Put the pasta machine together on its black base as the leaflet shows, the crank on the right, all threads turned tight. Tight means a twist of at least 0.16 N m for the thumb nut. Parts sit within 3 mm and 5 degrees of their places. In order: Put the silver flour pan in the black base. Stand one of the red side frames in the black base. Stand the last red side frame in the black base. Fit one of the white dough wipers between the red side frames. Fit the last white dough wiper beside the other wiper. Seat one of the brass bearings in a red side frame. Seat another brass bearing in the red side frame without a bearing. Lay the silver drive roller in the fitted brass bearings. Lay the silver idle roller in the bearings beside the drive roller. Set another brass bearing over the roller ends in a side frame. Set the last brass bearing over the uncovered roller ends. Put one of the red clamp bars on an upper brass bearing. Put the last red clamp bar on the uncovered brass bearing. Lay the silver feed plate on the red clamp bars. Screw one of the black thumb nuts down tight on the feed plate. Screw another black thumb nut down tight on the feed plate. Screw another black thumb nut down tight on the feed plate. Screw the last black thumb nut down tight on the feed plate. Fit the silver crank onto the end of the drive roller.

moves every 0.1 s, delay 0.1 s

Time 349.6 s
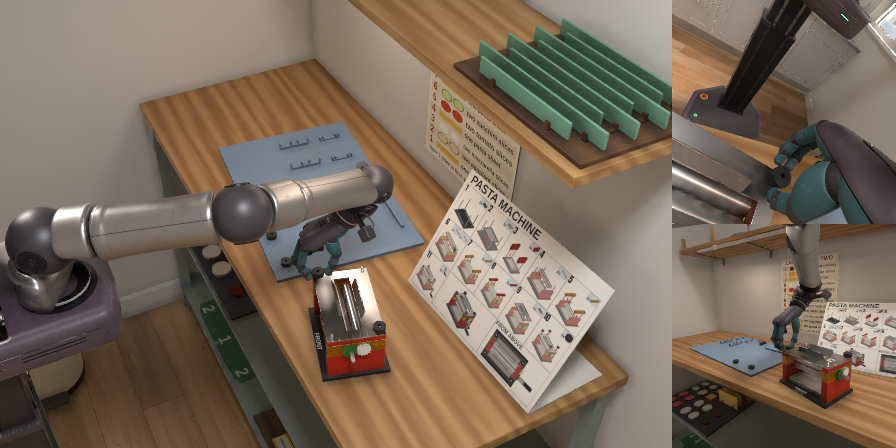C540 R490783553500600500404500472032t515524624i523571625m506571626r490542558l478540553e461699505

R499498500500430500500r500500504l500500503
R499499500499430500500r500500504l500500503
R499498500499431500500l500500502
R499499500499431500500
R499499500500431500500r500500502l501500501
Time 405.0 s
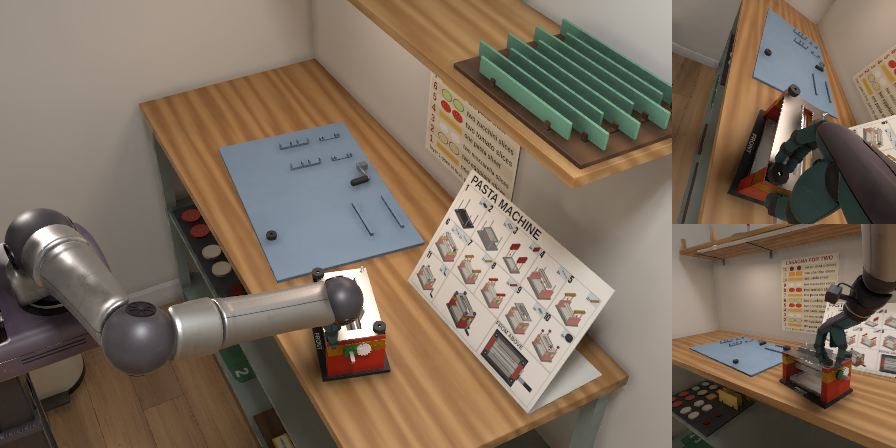C540 R497782511501600500480500598034t515521624i523571625m506570625r490541563l478540556e434705440

R499500501500430500500m500502500r500500502
R499499501499430501500t500501500r500500502
R500499501499430501500m500499500l501500501
R499499502498430500500
R499499502499431500500e528488552
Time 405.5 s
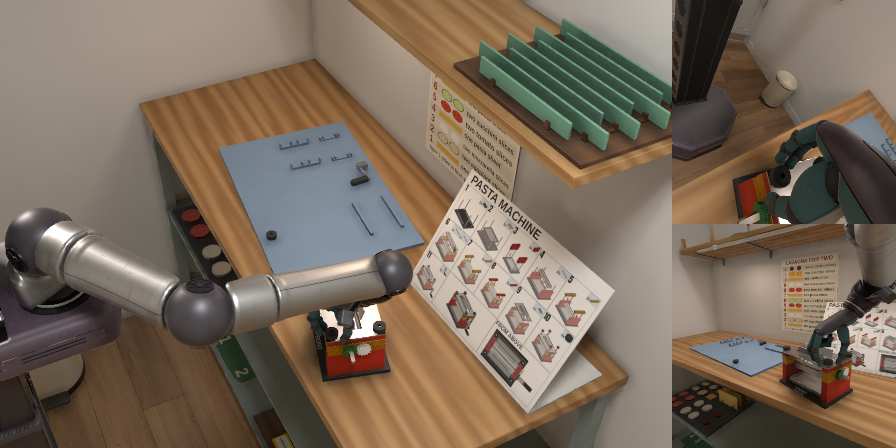C540 R497783511501600501411500546034t515522625i523571625m506572625r490541565l478540558e448710456

R499499502498431500500l500499501e520470551
R500498501498431500500e515461549
R500498501498430499500e509458542
R499498501499430500500
R499498501499430500500
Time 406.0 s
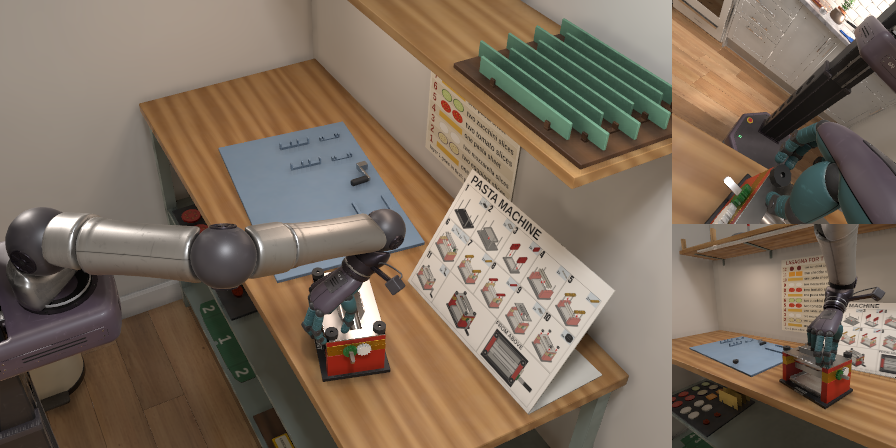C540 R497783512501600500418501442034t515522625i523571625m506571625r490541566l478539559e456697478

R499498500499431500500
R499499500499431500500
R498499500499431500500
R498499501500431500500
R497499501500431500500e479472477
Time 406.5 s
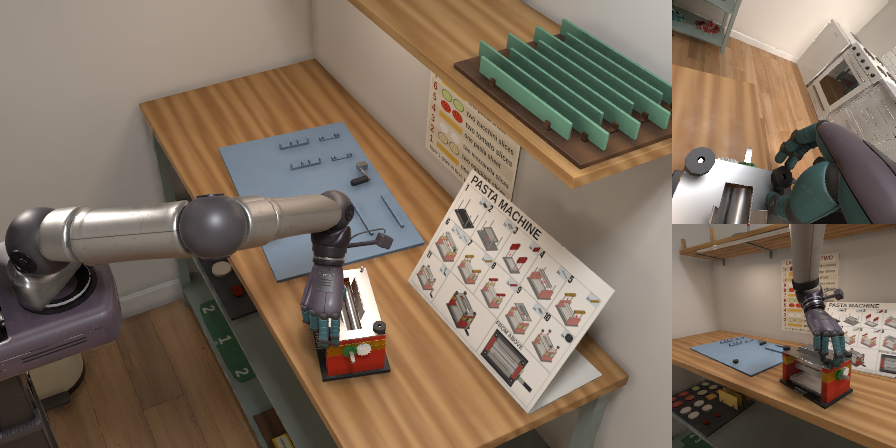C540 R497783512501600500504500400034t515522625i523571625m506571625r490541566l478539559e452684477

R497499501500431500500
R497499500500431500500
R498499500500431500500e467479463
R498499500500431499500
R498499500500431499500e462487458
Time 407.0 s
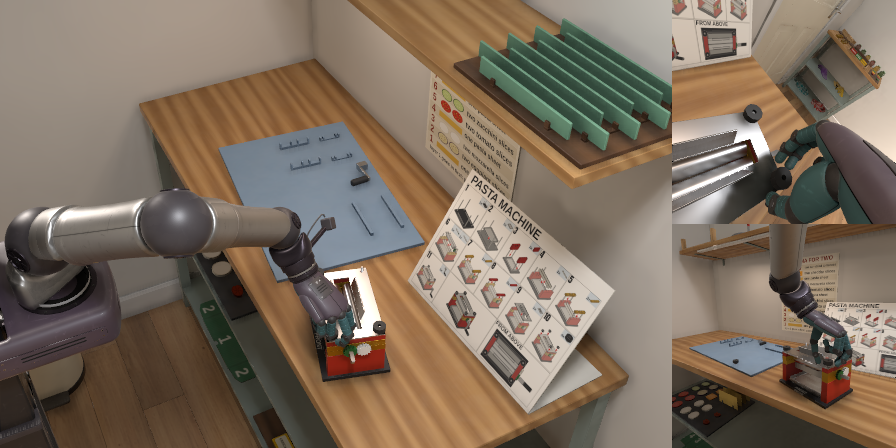C540 R497783512500600500586501448034t515522625i523571625m506571625r490541566l478539559e440674464

R498499499500432499500
R498499499500432500500
R498500499501436500500
R499499499501441499500
R502497499502443498500e506467549
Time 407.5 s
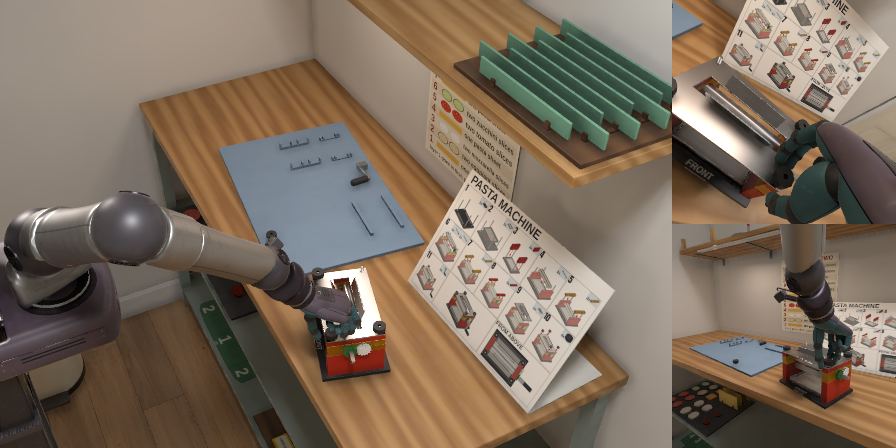C540 R496783512499600499592501539034t515522625i523571625m506571625r490541566l478539559e430665459

R503496499502440498500
R501496499501436500500
R498498498500433501500
R495500499499441502500
R497500498499462501500
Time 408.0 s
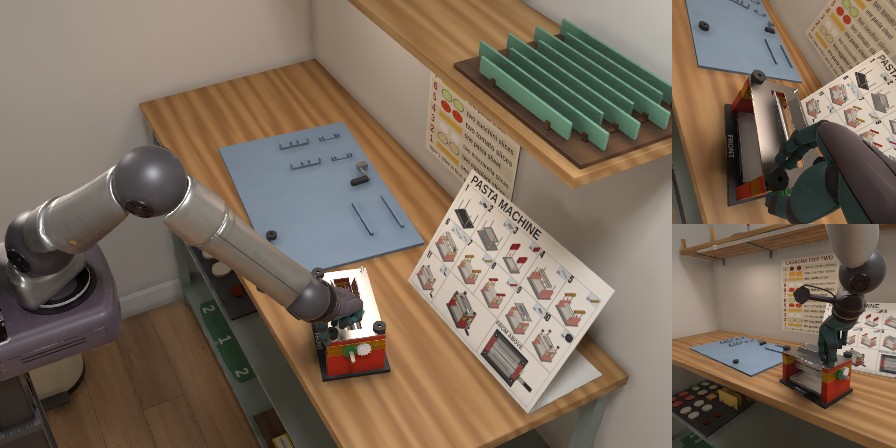C540 R497783512501600500528500596034t515522625i523571625m506571625r490541566l478539559e437663474

R496500499500482501500
R495500502
Rm501504501
Rm501504501
Rt500505500i500496500m501503501
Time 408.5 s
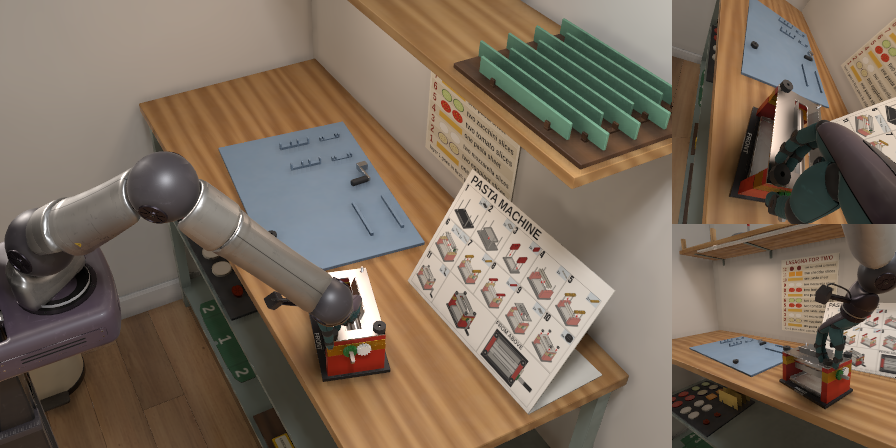C540 R497783510500600500512500599032t515522625i523571625m506568624r490541566l478539559e439665474

R499500504500502500500t500513500i500489500m501502501
R498500505501504500500i500489500m500502501
R498500505501509501500t501501499i500501499m500501500
R498500505501517501500t501504497i499500498m500499499r500500498l501500498
R499500506500533501500t502511495i499497498m500496499r500500497
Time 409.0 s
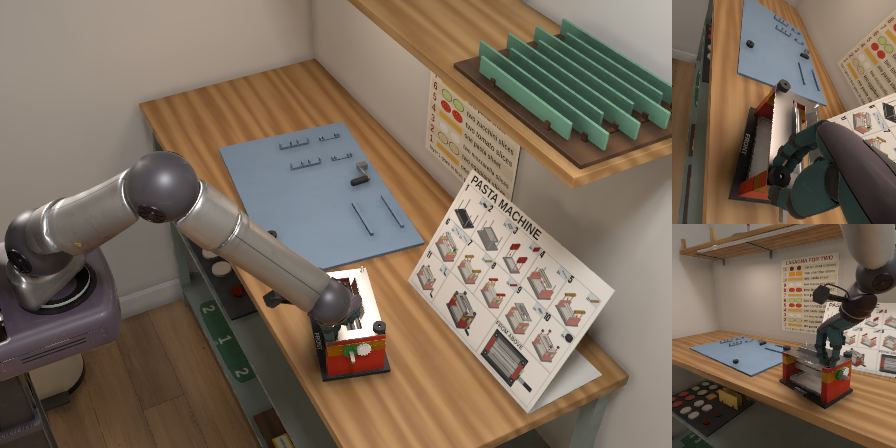C540 R496783511500600501519500598021t515530624i524566625m506566624r490541565l479539559e438664474

R500499506500550500500t502513496i499495499m500496499r500500497l501500497
R499498505500560500500t502515496i499495499m500494499r500500497
R498499505500563500500r500500497l501500498
R497500504500563501500t504517495m500498499r500500497l500500498e483514455
R497499504500564501500i500498500r500500497l500500498e492524456
